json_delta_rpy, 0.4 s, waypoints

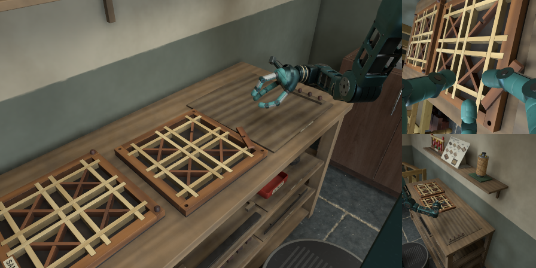R 448 -20 179, 42 74 -53, -26 -46 -85, 34, tips 0 -26 152, 22 13 152, -22 13 153. Base. Camera -98 803 745, 57 -56 -60, -70 -71 0

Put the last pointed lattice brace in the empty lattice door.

{"arm": {"position": {"x": 0.1, "y": -0.2, "z": -96.7}, "rotation": {"roll": -0.1, "pitch": 0.1, "yaw": 0.1}, "grip": 0.24, "thumb": {"thumb_x": 0.0, "thumb_y": -0.1, "thumb_z": 0.0}, "index": {"index_x": 0.2, "index_y": 0.3, "index_z": 0.1}, "middle": {"middle_x": -0.2, "middle_y": 0.3, "middle_z": 0.1}}}
